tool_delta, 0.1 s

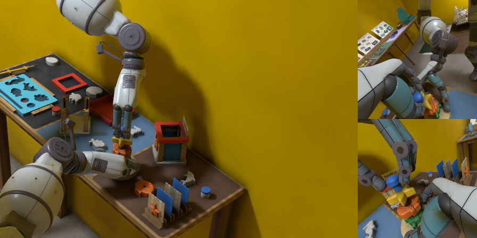R -58 1136 1355, 26 60 75, 94 1 -34, 50, tips 25 10 153, 24 105 155, 9 55 84. L -59 1012 1362, 2 100 0, -2 0 100, 31, tips 21 -32 153, 34 -83 154, 9 -84 154. Base. Camera 1166, 6 58 81, 100 -10 0

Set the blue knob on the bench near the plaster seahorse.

R494500503500499500485t493506499i499495500m500500501 L498499501499501547499t500500500m500500500
